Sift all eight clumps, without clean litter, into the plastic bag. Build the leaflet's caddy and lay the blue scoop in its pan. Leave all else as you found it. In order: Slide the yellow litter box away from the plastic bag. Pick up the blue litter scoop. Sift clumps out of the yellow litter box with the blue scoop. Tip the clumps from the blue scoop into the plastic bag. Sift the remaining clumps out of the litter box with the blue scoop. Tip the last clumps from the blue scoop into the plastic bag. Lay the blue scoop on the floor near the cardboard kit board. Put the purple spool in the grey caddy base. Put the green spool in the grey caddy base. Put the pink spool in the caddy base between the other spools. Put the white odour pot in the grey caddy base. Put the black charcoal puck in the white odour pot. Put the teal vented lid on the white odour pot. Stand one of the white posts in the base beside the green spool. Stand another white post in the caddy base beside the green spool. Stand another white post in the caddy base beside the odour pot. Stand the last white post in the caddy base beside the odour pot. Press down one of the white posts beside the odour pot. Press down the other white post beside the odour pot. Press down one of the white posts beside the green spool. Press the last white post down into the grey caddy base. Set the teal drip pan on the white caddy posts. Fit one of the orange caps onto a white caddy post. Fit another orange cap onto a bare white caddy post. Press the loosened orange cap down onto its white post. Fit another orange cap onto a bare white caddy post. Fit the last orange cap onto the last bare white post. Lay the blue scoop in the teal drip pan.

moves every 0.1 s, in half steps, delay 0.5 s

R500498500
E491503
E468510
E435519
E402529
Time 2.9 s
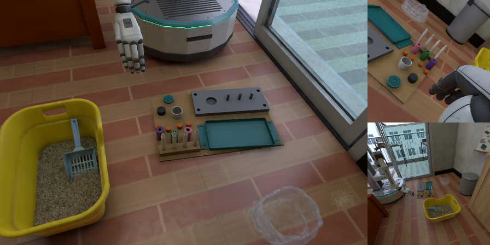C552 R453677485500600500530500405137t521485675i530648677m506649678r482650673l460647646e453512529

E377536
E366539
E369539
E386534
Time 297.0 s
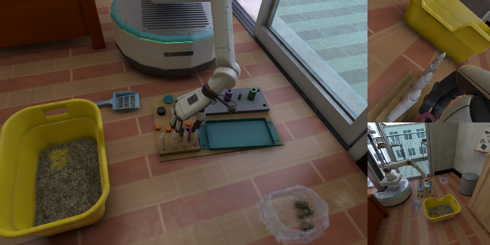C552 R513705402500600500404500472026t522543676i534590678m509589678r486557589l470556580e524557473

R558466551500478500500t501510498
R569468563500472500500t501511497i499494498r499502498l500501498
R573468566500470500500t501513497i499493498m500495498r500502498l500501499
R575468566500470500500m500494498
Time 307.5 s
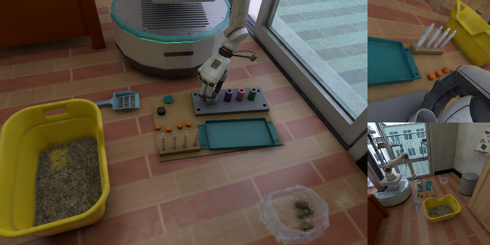C552 R542706453500600500432500427042t521534676i534597678m509596677r485561579l469559572e550540493

hold
R500504500t501507499i499496499m500498499
R500500500t501500500i500500501m500499500l500500501
R500498500t500499500i500501500m500501500l500500501
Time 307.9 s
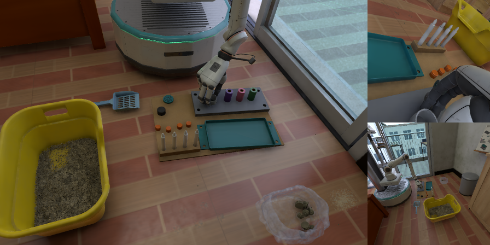C552 R542708453500600500431500427042t521533676i534597678m509596677r485561579l469559572e551542492

R500496500t500499500i500502500m500502500l501500500
R500486502t500499500i500503500m500503500l501500500
R496472500t500498500i500503500m500503500
R482454495500504500500t500494500i500507500m500508500r501497504l501498503
R462446492500508500500r500498504l501497505
R437466485500510500500t501497500r500497509l501497508
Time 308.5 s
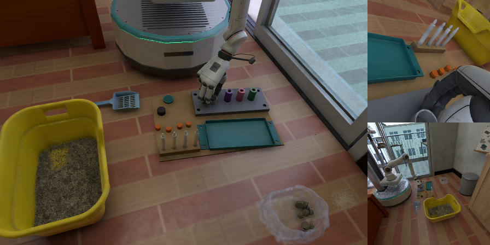C552 R542708453500600500432500427045t521531676i534598678m509596677r485561580l468559573e551542493

R413492478500514500500t501500500r500500506
R405506475500516500500r500499504
R405506475500516502500r500500503l501500502
R403508477500518502500r500500503l501500503
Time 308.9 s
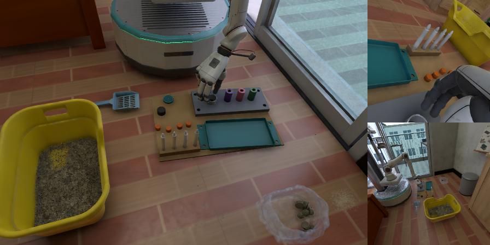C552 R540701452500600500430500428054t521528676i534604678m509603677r486559582l469558574e549537493

R403508477498518502500r500500503
R403508475498516502500r500500503l501500502
R405506475500516502500r500499502
R411506478500516502500r500499502
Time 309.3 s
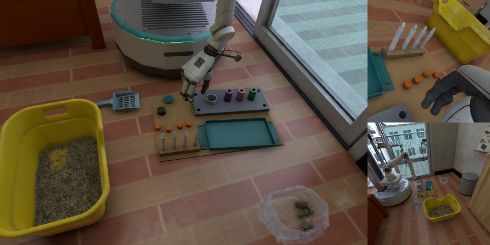C552 R521699447501600501423501436059t521526676i534606678m509606677r486558589l469556581e537533487

R421506478498514502500
R439504485498512502500
R458502490498508502500
R480502495
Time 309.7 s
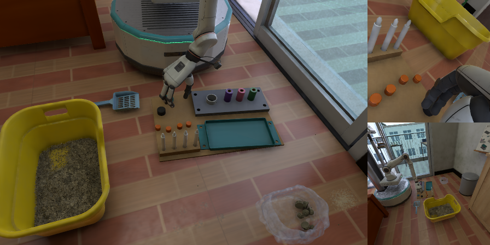C552 R500701442500600501416501446058t521526676i534606678m509606677r486558593l470555584e523534479

R494500498
hold
hold
R500510500t500503500i499496499m500498500
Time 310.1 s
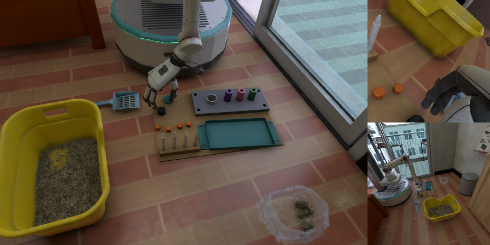C552 R484702438501600501411501455058t521526676i534606678m509606677r486557594l470555584e508536474

R500524500t500502500i499498499m500500501
R500534500t500506500i499496500m500498500r500500498l500500499
R502538500t500503500i500498500m500497500r500501500l500500501
R502534500t500504499m500497499r500500499l500500499
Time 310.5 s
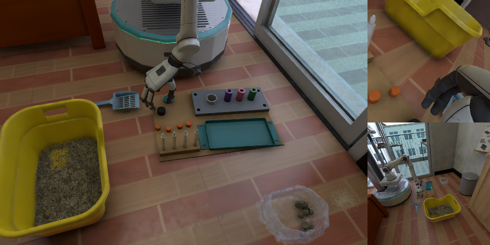C552 R483703438500600500411500455058t521526676i534606678m509606677r486557594l470555584e508536474

R500524500t499500500m500498500r500500501l500500501
Rt500503500i500499500m500499500r500500499l501500500
Rt500508499i500496500m500497499r500501497l501501497
R500498500t500501500i500500501m500499500r500500501l501500500
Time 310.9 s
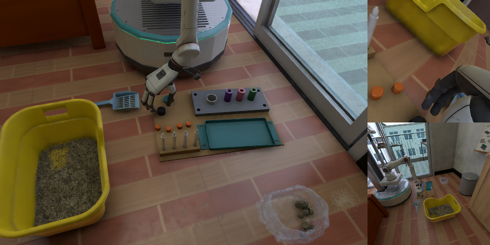C552 R483708437500600500411500455052t522530676i533603678m509605678r486557593l470555584e508541472

R500500500t500497500l500500501
Rt500499501i500499500m500499501
Rt500503501i500494500m500493501
Rt500509500m500490500
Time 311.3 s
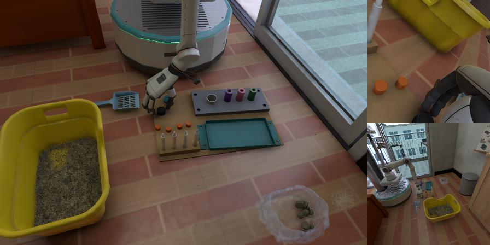C552 R483713438500600500411500455047t521533676i533601678m509602678r486557593l470555584e509546471

Rt500505500i500495500m500495500
Rt500504500i500495500m500496500
Rt500502499i500497499m500499499r500500499
Rt501507498i500496499m500496499r500500496l500501497
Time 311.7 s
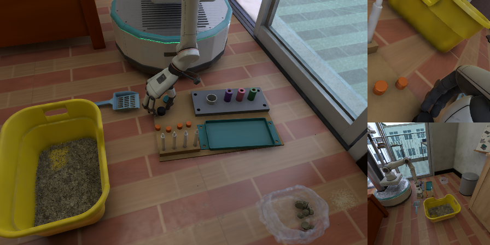C552 R483713437500600500411500455045t521534676i533600678m509600678r486557594l470555584e509547471

Rt501512497i499495498m500495498l501501496
Rm500496498r500500496
Rt501512497i499493498m500495498r500500496l501501496
Rr500500496
